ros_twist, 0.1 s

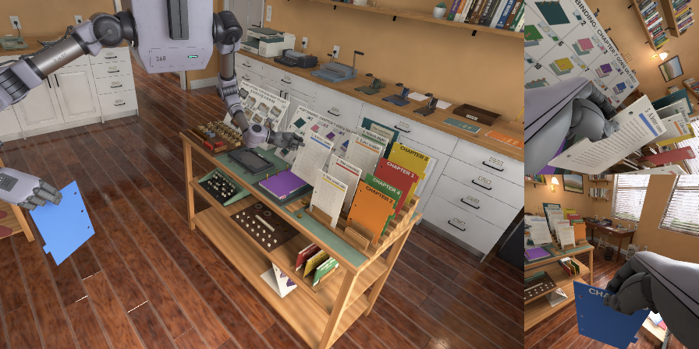R 420 -480 307, -19 49 -85, 81 56 15, 0, tips 15 42 124, 21 53 125, 5 53 124, -12 43 56, -28 40 51. L 343 458 223, 94 33 -5, 34 -91 23, 0, tips 14 -42 124, 21 -54 125, 5 -53 125, -12 -42 56, -28 -39 52. Base. Camera 1236 -388 867, -67 48 -56, 53 84 8

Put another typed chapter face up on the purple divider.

right_twist: {linear: {x: 0.000, y: 0.000, z: 0.000}, angular: {x: 0.00, y: 0.00, z: 0.00}}
right_gripper: {position: 0.000}
right_thumb: {thumb_x: 0.000, thumb_y: 0.000, thumb_z: 0.000}
right_index: {index_x: 0.000, index_y: 0.000, index_z: 0.000}
right_middle: {middle_x: 0.000, middle_y: 0.000, middle_z: 0.000}
right_ring: {ring_x: 0.000, ring_y: 0.000, ring_z: 0.000}
right_little: {little_x: 0.000, little_y: 0.000, little_z: 0.000}
left_twist: {linear: {x: -0.067, y: -0.020, z: -0.085}, angular: {x: -1.10, y: -0.12, z: 0.03}}
left_gripper: {position: 0.000}
left_thumb: {thumb_x: 0.000, thumb_y: 0.000, thumb_z: 0.000}
left_index: {index_x: 0.000, index_y: 0.000, index_z: 0.000}
left_middle: {middle_x: 0.000, middle_y: 0.000, middle_z: 0.000}
left_ring: {ring_x: 0.000, ring_y: 0.000, ring_z: 0.000}
left_little: {little_x: 0.000, little_y: 0.000, little_z: 0.000}
cmd_vel: {linear: {x: 0.000, y: 0.000}, angular: {z: 0.00}}
